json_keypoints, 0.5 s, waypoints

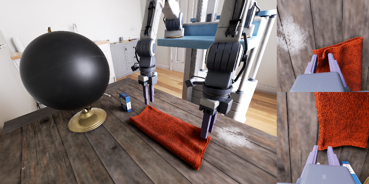R 740 32 51, 0 0 -100, 100 0 0, 23. L 741 308 49, 0 0 -100, 100 0 0, 26. Camera 1092 426 381, -53 -71 -46, -77 63 -9
{"right": {"points": [739.6, 31.4, 170.9, 718.5, 31.7, 50.8, 761.4, 31.6, 51.0]}, "left": {"points": [741.2, 308.0, 169.2, 764.3, 307.6, 49.2, 718.0, 307.8, 49.2]}}

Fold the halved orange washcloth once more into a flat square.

{"right": {"points": [751.8, -76.4, 227.2, 737.7, -61.4, 107.0, 780.3, -58.1, 110.1]}, "left": {"points": [753.2, 241.8, 211.6, 776.5, 233.4, 91.6, 730.2, 250.4, 91.6]}}
